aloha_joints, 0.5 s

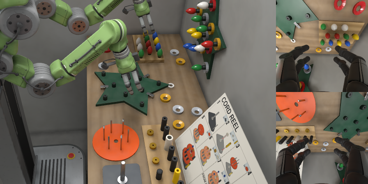R joints -12 -34 67 95 123 138 48, 457 -136 1048, 34 0 -94, 0 100 0, 70, tips 18 -43 147, 18 43 147, -18 43 147, -18 -43 147. L joints 11 7 34 89 60 -143 -43, 577 275 1048, 34 0 -94, 0 100 0, 70, tips 18 43 147, 18 -43 147, -18 -43 147, -18 43 147. Torso joints 803. Base. Camera 293 -1085 1879, 14 73 -67, 99 -14 6
[0.188, 0.114, 0.599, 1.557, 1.045, -2.490, -0.746, 0.55, 0.018, 0.043, 0.147, 0.018, -0.043, 0.147, -0.018, -0.043, 0.147, -0.018, 0.043, 0.147, -0.213, -0.588, 1.164, 1.655, 2.147, 2.412, 0.830, 0.55, 0.018, -0.043, 0.147, 0.018, 0.043, 0.147, -0.018, 0.043, 0.147, -0.018, -0.043, 0.147, 0.803, 0.000, 0.000, 0.000]

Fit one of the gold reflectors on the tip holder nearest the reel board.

[0.189, 0.113, 0.600, 1.559, 1.046, -2.491, -0.746, 0.55, 0.018, 0.042, 0.147, 0.018, -0.043, 0.147, -0.018, -0.043, 0.147, -0.018, 0.043, 0.147, -0.214, -0.589, 1.164, 1.657, 2.146, 2.412, 0.830, 0.55, 0.018, -0.042, 0.147, 0.018, 0.043, 0.147, -0.018, 0.043, 0.147, -0.018, -0.043, 0.147, 0.803, 0.019, -0.001, -0.017]
